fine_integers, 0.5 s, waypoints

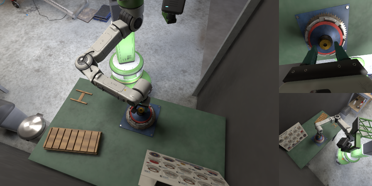R 760 -47 127, 2 -1 -100, -51 -86 0, 56. Base. Camera 1136 -158 970, -49 13 -86, 24 97 1
75988,-4709,12715,30275,-8215,281,5626,0,0,0

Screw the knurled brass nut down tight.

72263,-4298,18275,30370,-8260,4418,5626,-2,-2,-1
